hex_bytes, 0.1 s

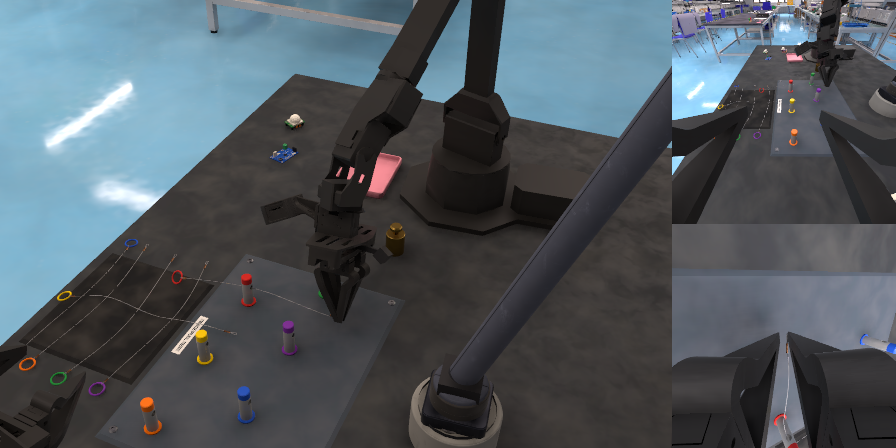R 4 644 649, -10 90 -41, -36 -42 -83, 8. L -261 498 425, 36 35 87, 91 6 -41, 66. Camera 677, 0 61 79, 100 0 0

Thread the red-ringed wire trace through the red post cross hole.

8008008008008008009CA800800800800800800000
